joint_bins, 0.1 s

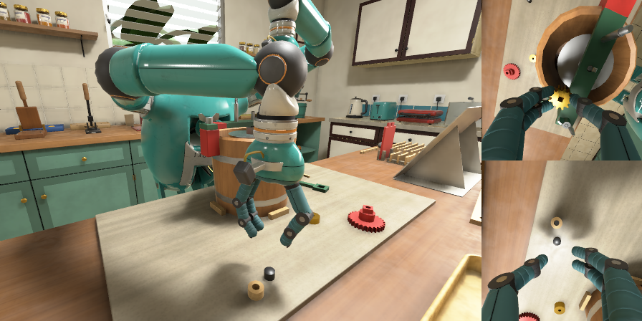R joints 117 45 -85 52 -79 88 12, 661 -179 91, -2 -1 -100, -94 -35 2, 36, tips 0 -30 145, 12 23 146, -12 23 146. L joints 136 48 -73 90 -66 101 -88, 468 26 281, 1 -1 -100, -96 -28 -1, 20, tips 0 19 145, 12 -18 147, -12 -19 146. Torso joints 386. Base. Camera 889 -399 296, -78 56 -28, 59 81 0

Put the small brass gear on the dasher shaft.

128 124 128 121 128 129 126 53 128 133 127 128 125 127 128 125 127 130 125 130 131 130 128 132 12 128 128 128 128 128 128 128 128 128 128 128 128 128
